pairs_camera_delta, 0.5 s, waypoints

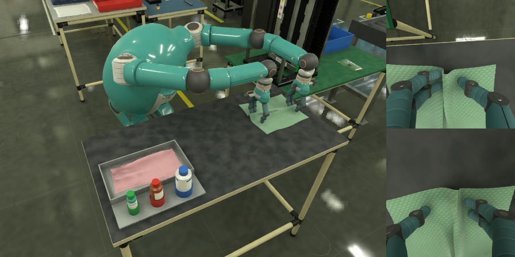R 291 -64 1269, -1 74 67, -36 -63 69, 60, tips 0 -43 145, 12 30 147, -12 37 147. L 475 -103 1317, -1 74 68, 35 63 -69, 26, tips 0 20 145, 12 -24 147, -12 -21 147. Base. Camera 798, 1 -76 -66

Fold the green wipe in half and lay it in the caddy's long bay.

R: position x=+3 y=+8 z=-6 rotation rx=+0.9 ry=-0.3 rz=+0.4 grip=-1 thumb thumb_x=+0 thumb_y=-5 thumb_z=+0 index index_x=+0 index_y=-11 index_z=+0 middle middle_x=+0 middle_y=+0 middle_z=+0 | L: position x=+3 y=+7 z=-3 rotation rx=+1.1 ry=-0.3 rz=+0.5 grip=-18 thumb thumb_x=+0 thumb_y=-9 thumb_z=+1 index index_x=+0 index_y=+11 index_z=+0 middle middle_x=+0 middle_y=+10 middle_z=+0 | base forward=+0 left=+0 turn_left=+0.0
